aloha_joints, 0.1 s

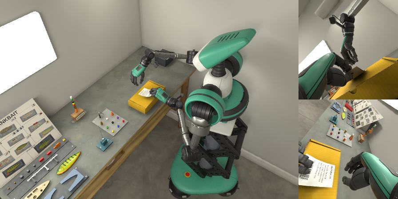R joints 65 27 -51 88 70 -72 -17, 563 -23 118, 1 3 -100, 47 88 3, 16, tips 15 32 124, 21 62 125, 4 62 125, -12 63 122, -28 65 109. L joints 4 22 -52 121 101 49 -100, 450 -2 86, 86 -8 -50, -50 8 -86, 0, tips 15 -41 124, 24 -52 125, 8 -52 125, -10 -43 56, -22 -42 51. Torso joints 244. Base. Camera -87 992 1230, 34 -59 -73, -89 -46 -4
[0.064, 0.380, -0.909, 2.103, 1.757, 0.861, -1.744, 0.00, 0.015, -0.041, 0.124, 0.024, -0.052, 0.125, 0.008, -0.052, 0.125, -0.010, -0.043, 0.056, -0.022, -0.042, 0.051, 1.141, 0.470, -0.885, 1.530, 1.222, -1.264, -0.288, 0.16, 0.015, 0.032, 0.124, 0.021, 0.062, 0.125, 0.004, 0.062, 0.125, -0.012, 0.063, 0.122, -0.028, 0.065, 0.109, 0.244, 0.000, 0.000, 0.000]

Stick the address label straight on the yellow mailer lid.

[0.065, 0.380, -0.909, 2.104, 1.759, 0.861, -1.745, 0.00, 0.017, -0.058, 0.118, 0.022, -0.043, 0.121, 0.005, -0.041, 0.119, -0.011, -0.043, 0.056, -0.021, -0.041, 0.052, 1.133, 0.474, -0.890, 1.548, 1.215, -1.265, -0.274, 0.17, 0.015, 0.031, 0.124, 0.021, 0.062, 0.125, 0.004, 0.062, 0.125, -0.012, 0.063, 0.122, -0.027, 0.064, 0.109, 0.244, 0.000, 0.000, 0.000]
